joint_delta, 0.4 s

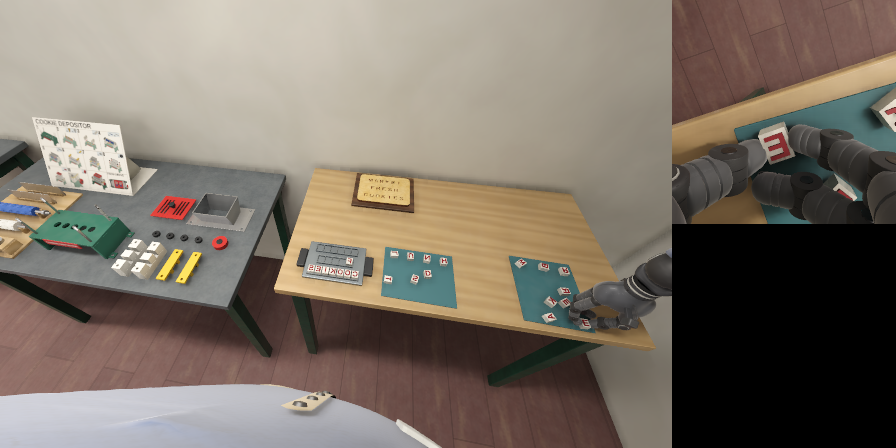R joints 94 67 -121 102 -62 -4 45, 643 -546 27, -1 1 -100, 20 98 1, 2, tips 0 -24 177, 15 12 177, -15 -11 160. Torso joints 868. Base. Camera 128 17 799, 60 22 -77, 34 -94 -1

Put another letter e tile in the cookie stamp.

R517503495508490505505498t500503499i500495498m500500500 T501 B500500500
